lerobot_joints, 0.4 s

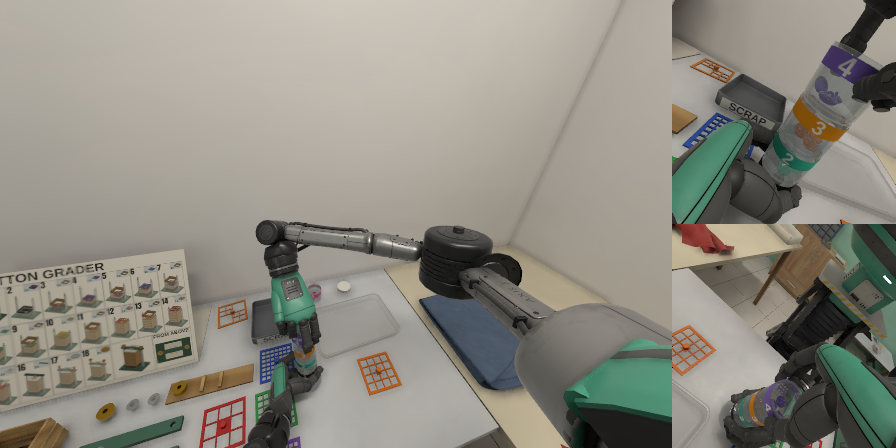R joints 80 25 -85 79 108 -111 -126, 410 -100 183, 0 -1 -100, -100 -7 0, 39, tips 15 18 125, 24 71 125, 6 74 125, -11 43 56, -22 42 51. L joints 16 22 -66 96 -47 -32 151, 416 -114 45, 30 -86 -40, -94 -33 0, 25, tips 16 -25 123, 24 -62 124, 7 -67 124, -11 -44 55, -22 -42 51. Torso joints 333. Base. Camera 105 -35 617, 80 -35 -48, -39 -92 2
{"right_j1.pos": 79.9, "right_j2.pos": 25.5, "right_j3.pos": -84.8, "right_j4.pos": 78.7, "right_j5.pos": 107.9, "right_j6.pos": -111.3, "right_j7.pos": -125.7, "right_grip.pos": 41, "right_thumb_x.pos": 15.3, "right_thumb_y.pos": 17.9, "right_thumb_z.pos": 124.6, "right_index_x.pos": 24.0, "right_index_y.pos": 70.6, "right_index_z.pos": 125.2, "right_middle_x.pos": 5.6, "right_middle_y.pos": 73.6, "right_middle_z.pos": 125.1, "right_ring_x.pos": -10.5, "right_ring_y.pos": 43.1, "right_ring_z.pos": 55.8, "right_little_x.pos": -22.2, "right_little_y.pos": 41.8, "right_little_z.pos": 51.2, "left_j1.pos": 16.2, "left_j2.pos": 21.8, "left_j3.pos": -66.0, "left_j4.pos": 95.6, "left_j5.pos": -46.6, "left_j6.pos": -32.4, "left_j7.pos": 150.9, "left_grip.pos": 26, "left_thumb_x.pos": 16.1, "left_thumb_y.pos": -24.8, "left_thumb_z.pos": 123.1, "left_index_x.pos": 23.9, "left_index_y.pos": -61.9, "left_index_z.pos": 123.8, "left_middle_x.pos": 7.4, "left_middle_y.pos": -66.8, "left_middle_z.pos": 123.8, "left_ring_x.pos": -10.6, "left_ring_y.pos": -43.7, "left_ring_z.pos": 55.5, "left_little_x.pos": -22.1, "left_little_y.pos": -42.1, "left_little_z.pos": 50.9, "t1.pos": 333.0, "forward.pos": 0.0, "left.pos": 0.0, "turn_left.pos": 0.0}

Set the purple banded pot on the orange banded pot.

{"right_j1.pos": 81.1, "right_j2.pos": 28.2, "right_j3.pos": -87.5, "right_j4.pos": 79.0, "right_j5.pos": 112.7, "right_j6.pos": -104.3, "right_j7.pos": -117.9, "right_grip.pos": 25, "right_thumb_x.pos": 16.2, "right_thumb_y.pos": 39.5, "right_thumb_z.pos": 120.3, "right_index_x.pos": 22.8, "right_index_y.pos": 61.9, "right_index_z.pos": 123.4, "right_middle_x.pos": 5.5, "right_middle_y.pos": 62.3, "right_middle_z.pos": 122.5, "right_ring_x.pos": -10.8, "right_ring_y.pos": 43.4, "right_ring_z.pos": 55.6, "right_little_x.pos": -21.8, "right_little_y.pos": 41.8, "right_little_z.pos": 51.3, "left_j1.pos": 16.1, "left_j2.pos": 21.6, "left_j3.pos": -65.8, "left_j4.pos": 95.1, "left_j5.pos": -46.7, "left_j6.pos": -32.0, "left_j7.pos": 151.4, "left_grip.pos": 10, "left_thumb_x.pos": 15.3, "left_thumb_y.pos": -53.9, "left_thumb_z.pos": 113.1, "left_index_x.pos": 22.3, "left_index_y.pos": -53.5, "left_index_z.pos": 120.9, "left_middle_x.pos": 5.0, "left_middle_y.pos": -50.1, "left_middle_z.pos": 116.0, "left_ring_x.pos": -10.2, "left_ring_y.pos": -42.6, "left_ring_z.pos": 55.6, "left_little_x.pos": -21.4, "left_little_y.pos": -41.4, "left_little_z.pos": 51.8, "t1.pos": 332.9, "forward.pos": 0.0, "left.pos": 0.0, "turn_left.pos": 0.0}
